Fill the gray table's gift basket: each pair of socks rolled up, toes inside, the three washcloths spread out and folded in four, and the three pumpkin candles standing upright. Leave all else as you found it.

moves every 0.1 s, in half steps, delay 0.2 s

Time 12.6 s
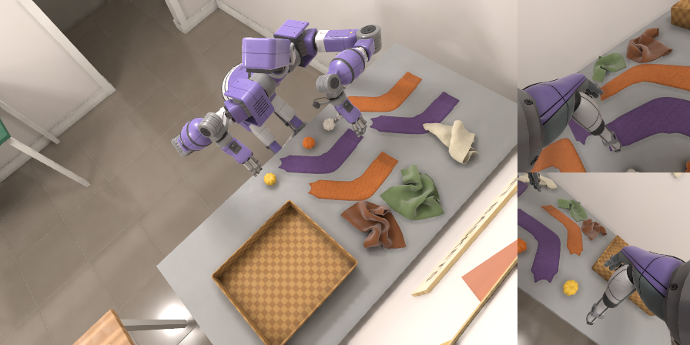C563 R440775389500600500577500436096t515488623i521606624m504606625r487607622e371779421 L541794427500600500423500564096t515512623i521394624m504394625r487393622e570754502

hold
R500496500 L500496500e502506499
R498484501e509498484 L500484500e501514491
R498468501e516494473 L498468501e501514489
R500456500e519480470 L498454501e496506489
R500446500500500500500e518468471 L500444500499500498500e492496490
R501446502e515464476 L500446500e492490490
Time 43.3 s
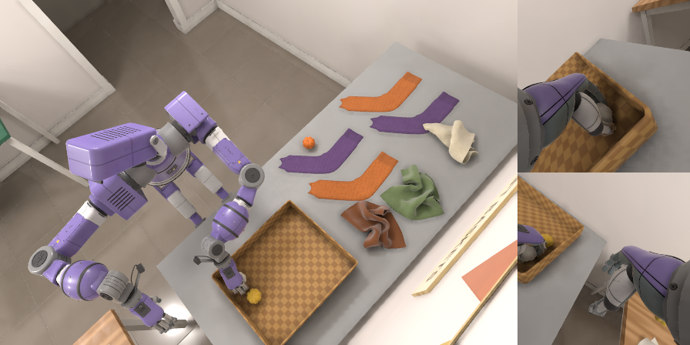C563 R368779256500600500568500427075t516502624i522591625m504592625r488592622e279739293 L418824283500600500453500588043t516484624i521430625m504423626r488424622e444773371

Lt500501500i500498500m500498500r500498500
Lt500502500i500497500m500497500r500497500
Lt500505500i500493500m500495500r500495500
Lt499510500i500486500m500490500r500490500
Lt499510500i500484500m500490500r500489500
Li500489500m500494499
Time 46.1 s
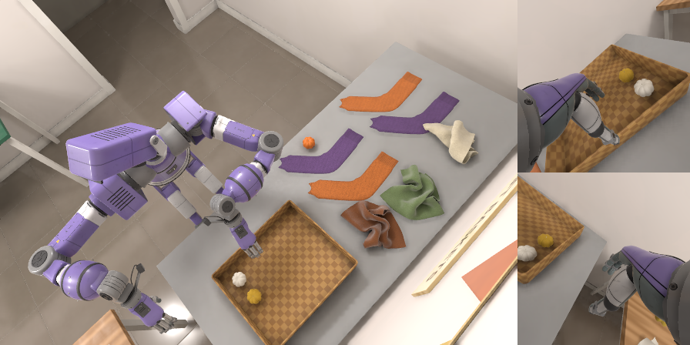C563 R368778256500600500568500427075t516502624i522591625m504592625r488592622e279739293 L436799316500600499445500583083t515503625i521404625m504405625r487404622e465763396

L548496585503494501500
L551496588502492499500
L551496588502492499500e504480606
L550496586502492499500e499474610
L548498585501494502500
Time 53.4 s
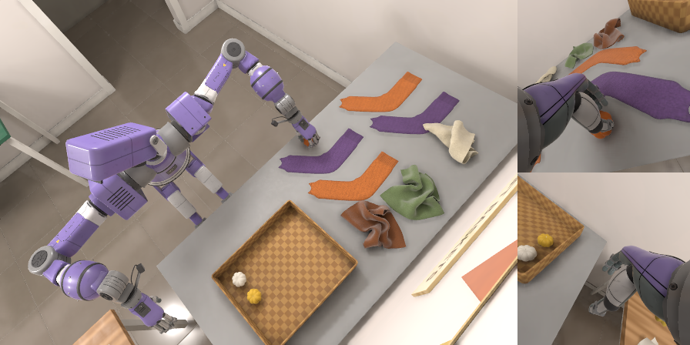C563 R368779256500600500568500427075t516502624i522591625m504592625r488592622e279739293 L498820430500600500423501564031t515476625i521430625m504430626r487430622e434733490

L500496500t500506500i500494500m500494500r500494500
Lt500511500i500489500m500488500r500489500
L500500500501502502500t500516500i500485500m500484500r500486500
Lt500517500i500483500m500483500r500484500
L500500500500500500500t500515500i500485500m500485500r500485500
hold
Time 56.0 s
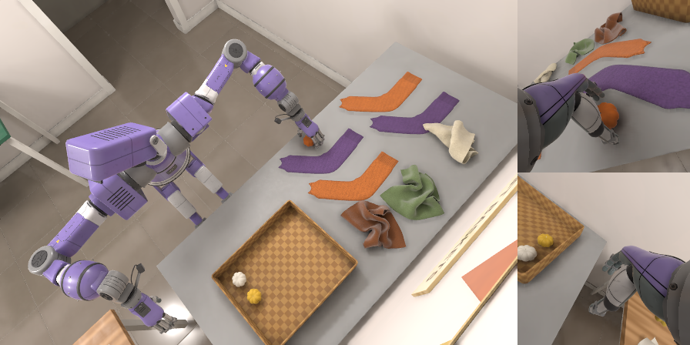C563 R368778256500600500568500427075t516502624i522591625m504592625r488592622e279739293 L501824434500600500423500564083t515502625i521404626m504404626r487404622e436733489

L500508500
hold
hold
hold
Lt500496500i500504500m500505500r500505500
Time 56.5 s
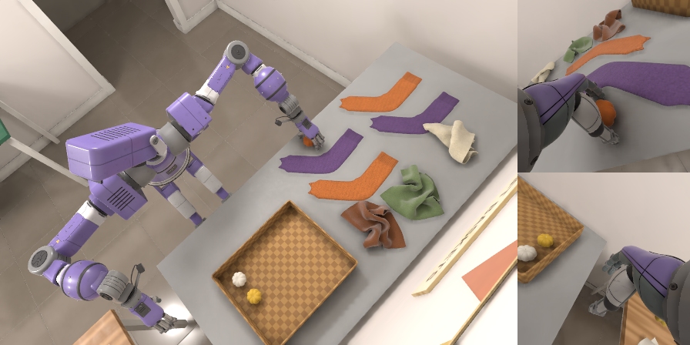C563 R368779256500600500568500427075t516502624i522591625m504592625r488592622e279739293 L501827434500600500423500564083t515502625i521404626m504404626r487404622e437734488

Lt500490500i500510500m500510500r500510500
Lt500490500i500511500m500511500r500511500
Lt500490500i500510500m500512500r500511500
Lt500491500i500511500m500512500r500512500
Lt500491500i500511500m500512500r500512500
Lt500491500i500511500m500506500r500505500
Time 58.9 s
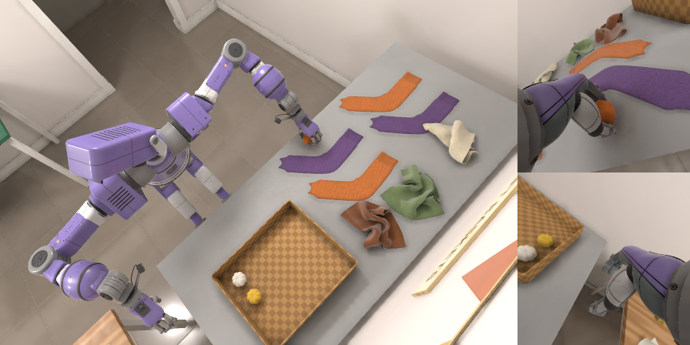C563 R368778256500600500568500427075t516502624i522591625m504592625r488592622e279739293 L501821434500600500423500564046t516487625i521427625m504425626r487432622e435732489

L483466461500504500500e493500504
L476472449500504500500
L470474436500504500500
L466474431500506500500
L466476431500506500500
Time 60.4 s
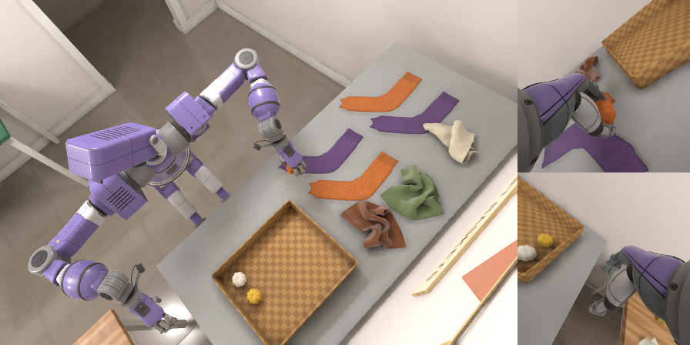C563 R368778256500600500568500427075t516502624i522591625m504592625r488592622e279739293 L481802388500600500432500574046t516487625i521427625m504425626r487432622e448740480

L469492426500508500500
L467494427500506500500
L463498428500506500500e540530432
L461502427500506500500t499488498i499506499m501506498
L461502429500506500500
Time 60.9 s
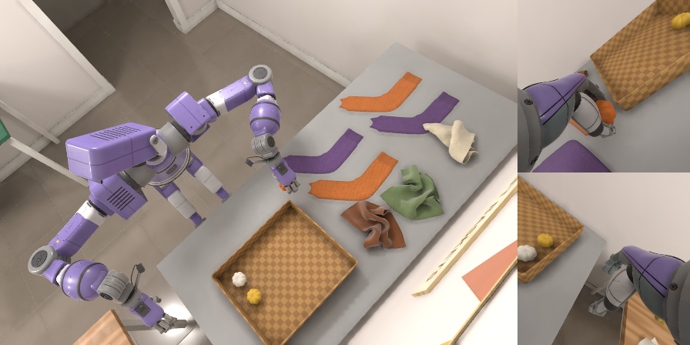C563 R368778256500600500568500427075t516502624i522591625m504592625r488592622e279739293 L473800369500600500437500578046t516487625i521427625m504425626r487432622e460750465

L464502430500504500500
L461502429500506500500
L462502431500506500500
L461502429498506501500e514518417
L461502429497506499500e510514416
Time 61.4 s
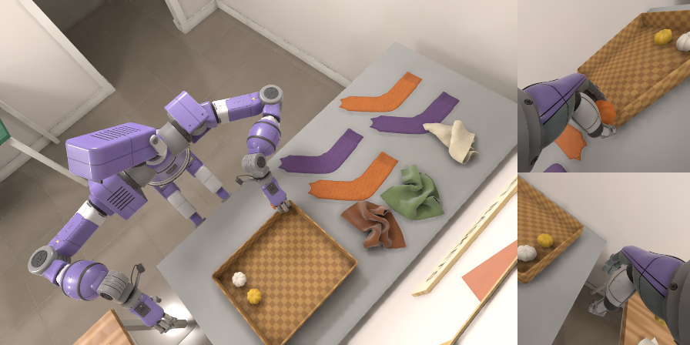C563 R368779256500600500568500427075t516502624i522591625m504592625r488592622e279739293 L463801350500600501441499581046t515487624i521427625m504425625r487432621e468757445

L461502429499506498500
L461502427500506500500
L461502429
L462502431500504500500
L461502429500506500500
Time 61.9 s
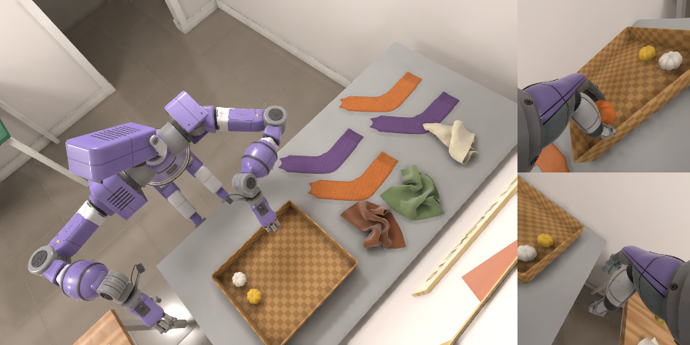C563 R368778256500600500568500427075t516502624i522591625m504592625r488592622e279739293 L453801331500600500445500584046t515488624i521427625m504425625r487432621e470762423

L461502427498506501500e485502423
L463500428497506499500
L461500429499506498500
L461502429500506500500
L462502432
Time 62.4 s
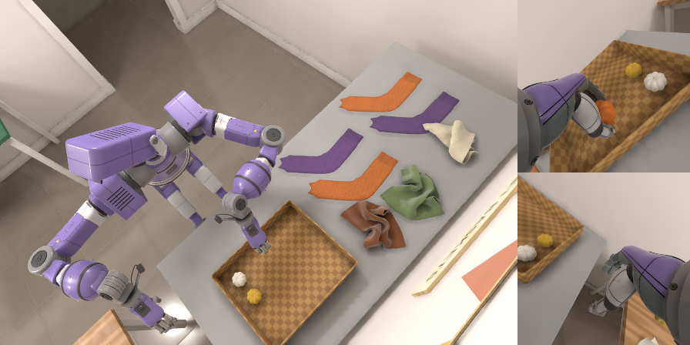C563 R368778256500600500568500427075t516502624i522591625m504592625r488592622e279739293 L443802313500600500449500586046t515488624i521427625m504425625r487432621e467764403

L468502441498504501500
L476500455497504499500
L483500468
L490500482500502500500e494490483
L496500493e499492492
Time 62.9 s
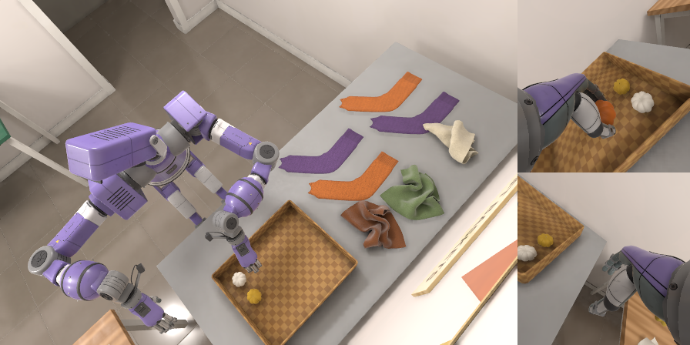C563 R368779256500600500568500427075t516502624i522591625m504592625r488592622e279739293 L435802298500600500453500588046t515488624i521427625m504425625r487432621e460765387

hold
hold
hold
L500506500
L500514500
L500524500
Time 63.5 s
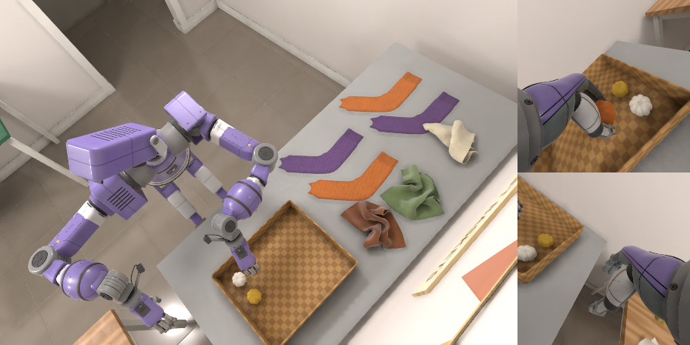C563 R368778256500600500568500427075t516502624i522591625m504592625r488592622e279739293 L434802296500600500453500588046t515488624i521427625m504425625r487432621e459764384

L500532500
L500542500
L500548500
L500550500
L500552500t501487499r501500500
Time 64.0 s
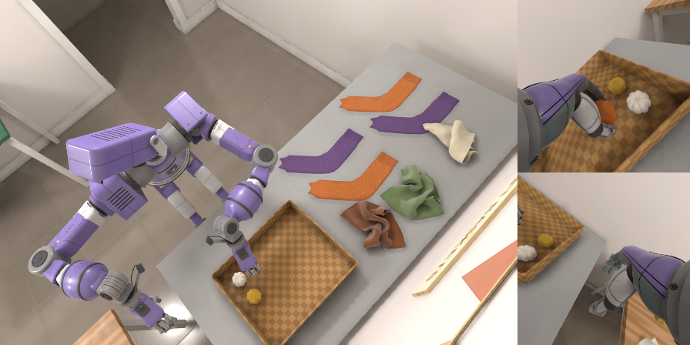C563 R368779256500600500568500427075t516502624i522591625m504592625r488592622e279739293 L434809296500600500453500588046t515488624i521427625m504425625r487432621e458768385

L500546500498498501500
L500540500e495514504
L500528500
L500518500
L500508500
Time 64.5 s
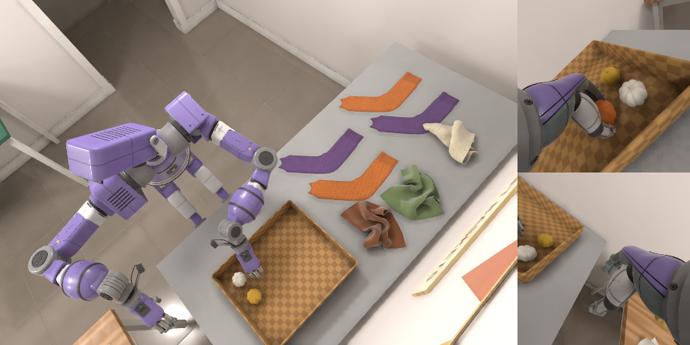C563 R368778256500600500568500427075t516502624i522591625m504592625r488592622e279739293 L434822296500600500452500588046t516487624i521427625m504425625r488431622e456774386

hold
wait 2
L500502500
L500504500
L501508502501502497500
L500508500
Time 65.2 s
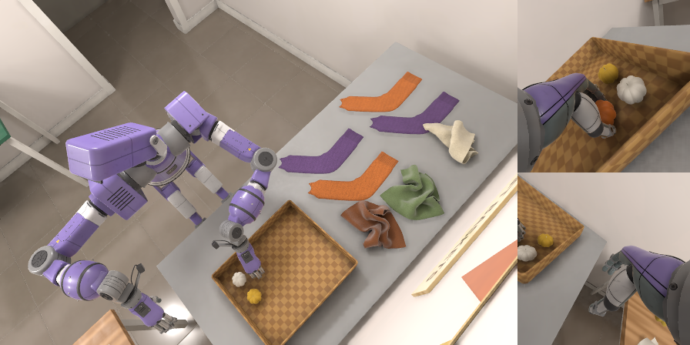C563 R368779256500600500568500427075t516502624i522591625m504592625r488592622e279739293 L434824296500600500452500588046t516487624i521427625m504425625r488431622e456775387

L498510501
L498508501
L500500500
hold
hold
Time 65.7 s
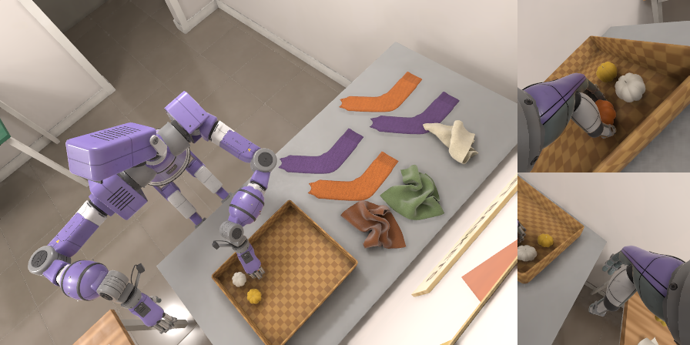C563 R368778256500600500568500427075t516502624i522591625m504592625r488592622e279739293 L435826296501600500453500588046t516487624i521427625m504425625r488431622e456775387

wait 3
Lt500488499i500505499m500505499r500501500
Lt500495500i500502500m500502500
Lt500501500i500499500m500499500r500499500
Lt500501500
Lt500501500i500498500m500498500r500498500
Lt500502500i500498500m500498500r500497500
Lt500504500i500496500m500496500r500496500
Lt500508500i500488500m500490500r500486500
Lt500510500i500485500m500487500r500481500
Lt500506500r500484500
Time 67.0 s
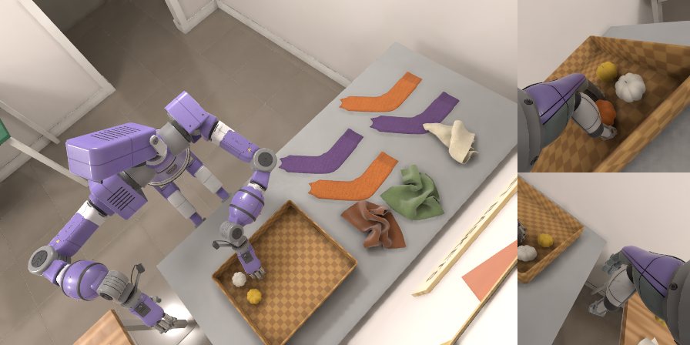C563 R368779256500600500568500427075t516502624i522591625m504592625r488592622e279739293 L435826296501600500453500588056t516492624i521422626m504421625r488427622e456775387

Lt500501500
Li500498500m500498500
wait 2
L500492500
L500480500
L501462502
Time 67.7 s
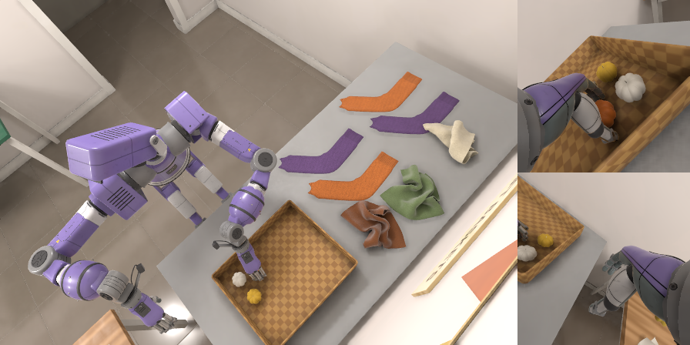C563 R368779256500600500568500427075t516502624i522591625m504592625r488592622e279739293 L435826296501600500453500588075t515498624i521408626m504408625r488408622e456775387

L499450503501500502500
L500436500
L501428502
L505428509500498500500e515462501
L511438520e518464509
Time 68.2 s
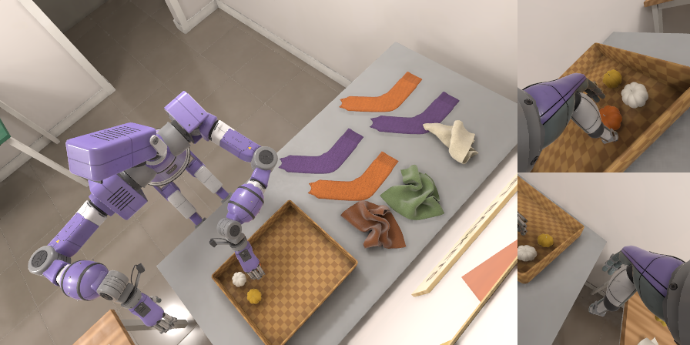C563 R368779256500600500568500427075t516502624i522591625m504592625r488592622e279739293 L434815296500600500453500588075t515498624i521408626m504408625r488408622e457771386

L521448531500496500500
L527456544500494500500
L533466554501490502500
L537472559501490502500
L538474561502490499500
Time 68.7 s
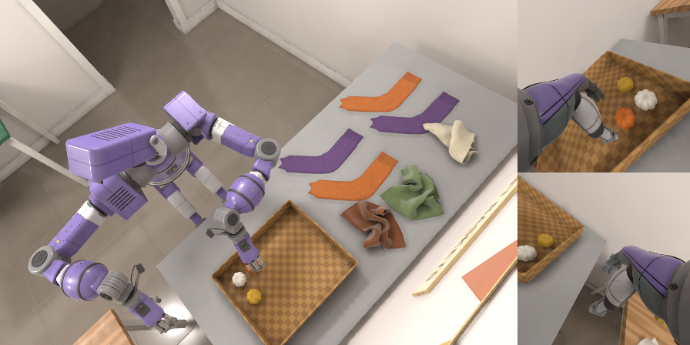C563 R368779256500600500568500427075t516502624i522591625m504592625r488592622e279739293 L438800303500600500450500587075t515498624i521408626m504408625r488408622e462764390

L538472563502490499500e524480557
L538472563500492500500
L538474561500492500500
L538474561503490501500
L537474559502490499500
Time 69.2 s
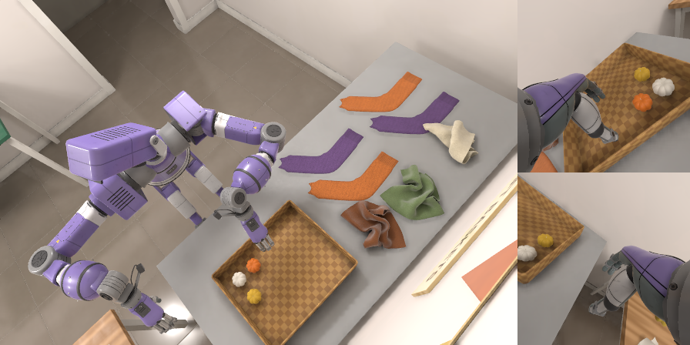C563 R368778256500600500568500427075t516502624i522591625m504592625r488592622e279739293 L448792319500600499443501582075t515498624i521408626m504408625r488408622e468760405

L534476556502492499500
L529480547500494500500
L520484533500494500500
L514492523
L508496510
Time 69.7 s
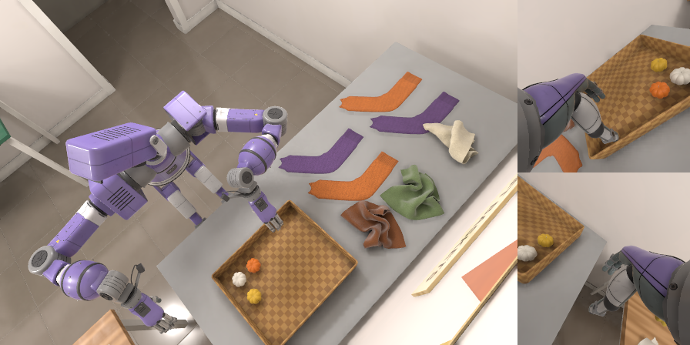C563 R368778256500600500568500427075t516502624i522591625m504592625r488592622e279739293 L457786333500600499437500578075t515498624i521408626m504408625r488408622e471757420

hold
hold
L508500497t500497500i500502500m500503500r500502500
L519502494t500492500i500507500m500508500r500507500e501492502
L536504488500498500500t499488500i500511500m500512500r500511500
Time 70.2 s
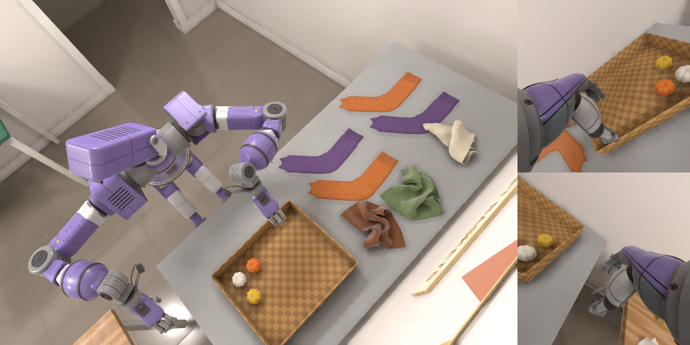C563 R368779256500600500568500427075t516502624i522591625m504592625r488592622e279739293 L459785336500600500436500577075t515498624i521408626m504408625r488408622e471756423

L551506483t499489500i500511500m500510500r500511500
L564510478500498500500t500497500i500501500m500501500r500505500
L572510476500498500500t501493499i500503499m500502499r500503500
L576510474500496500500t500498500i500503500m500502500
L578510476i500503500m500502500
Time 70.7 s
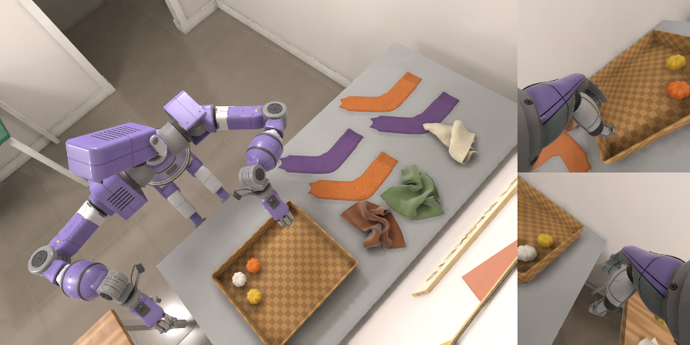C563 R368778256500600500568500427075t516502624i522591625m504592625r488592622e279739293 L469786333500600500435500576051t515486625i521420626m504420625r488420622e471756423

L580510475499496498500m500501500
L578510474
L576510474499498498500e499494473
L576510474500498500500
L569508479
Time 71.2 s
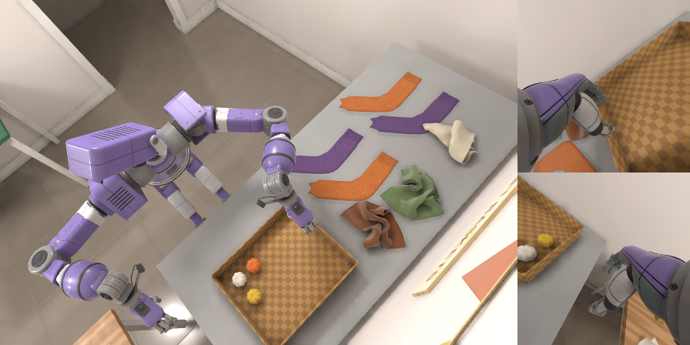C563 R368778256500600500568500427075t516502624i522591625m504592625r488592622e279739293 L489789326499600501433499574047t515484624i521422625m504422625r488421622e471757418

L557506481499498498500
L544504485
L528502490499498498500
L513502496
L504500499
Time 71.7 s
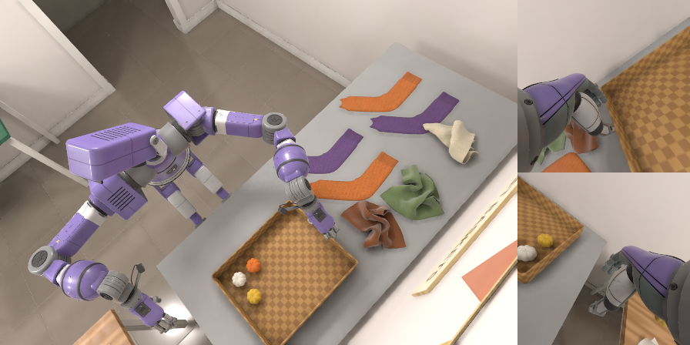C563 R368778256500600500568500427075t516502624i522591625m504592625r488592622e279739293 L505791321499600501432499573047t515484625i521422625m504422625r488421622e470756410

hold
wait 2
R497500499
R492500496500502500500
R487498494498504501500
R485498492498506501500
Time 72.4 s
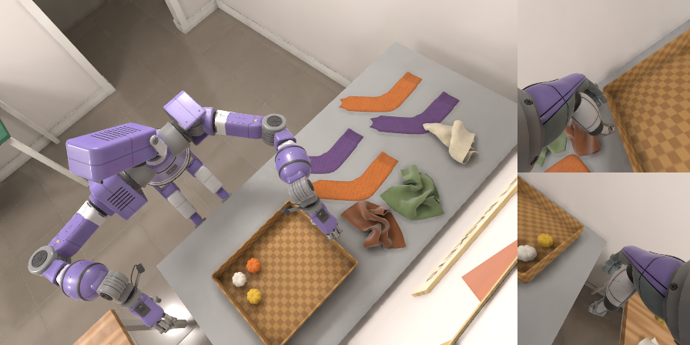C563 R368779256500600500568500427075t516502624i522591625m504592625r488592622e279739293 L507791321500600501431499573047t515484625i521422625m504422625r488421622e470756409

R480498490499508503500
R475500489499510503500
R471500489498510501500
R468500487498512501500
R466502486498514501500
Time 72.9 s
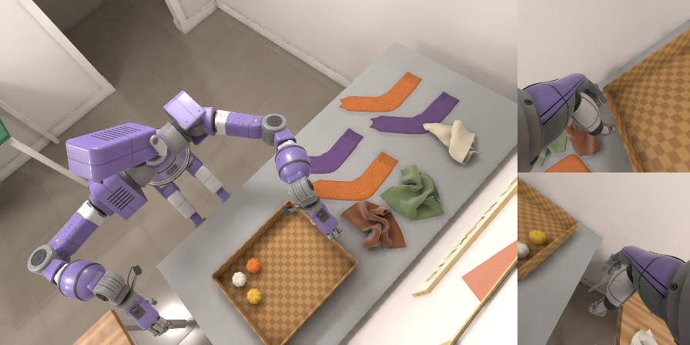C563 R363778253499600499564500423075t516502624i522591625m504592625r488592622e277740295 L507791321500600501431499573047t515484625i521422625m504422625r488421622e470756409

R466504488500514500500
R467506490500514500500
R467508490502514499500
R470512493502514499500e486514513
R475514496504514499500
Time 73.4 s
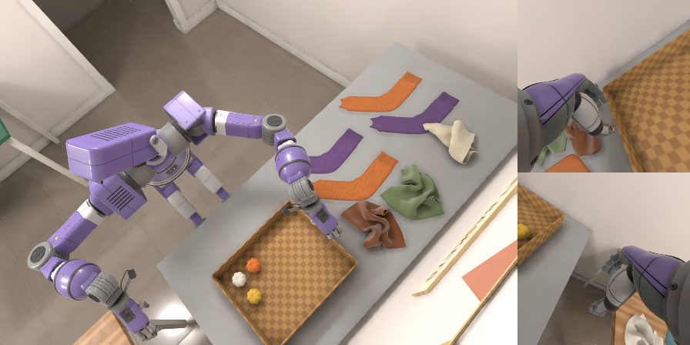C563 R355779250499600498554499416075t516502624i522591625m504592625r488592622e272743298 L507791321500600501431499573047t515484625i521422625m504422625r488421622e470756409

R480516498503512497500e491514510
R487518500503512497500e501554504 Le499502498
R497522503505510496500e506570500
R516528509508508493500e518578492
R535544518511506490500e531588485
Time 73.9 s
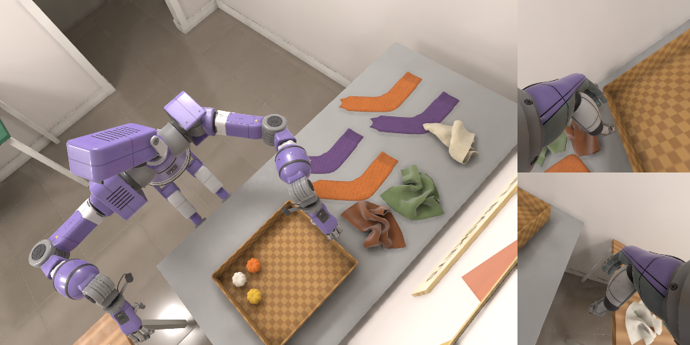C563 R348782249500600501544501410075t516502624i522591625m504592625r488592622e269747301 L507791321500600501431499573047t515484625i521422625m504422625r488421622e470756409

R560544526514502487500e542588480
R579538533514496485500e551578476
R587530538513492487500e555564475
R587522540511488488500
R596512546509484489500
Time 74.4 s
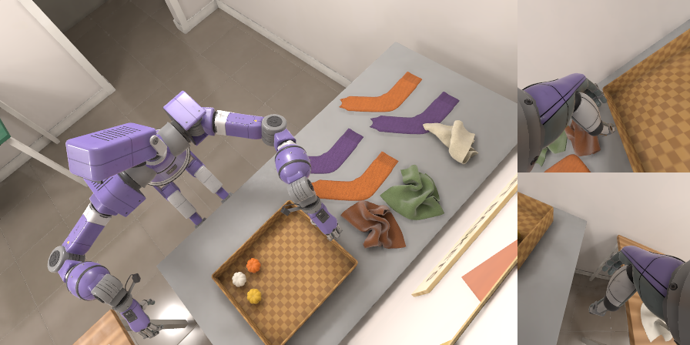C563 R356790254508599509541505409075t516502624i522591625m504592625r488592622e275764299 L507791321500600501431499573047t515484625i521422625m504422625r488421622e470756409

R599504551508482491500e571534472
R606496557504480492500e576520468
R605488560502478493500e578508467
R599480562498476494500e578500469
R591474562495476497500e579490471
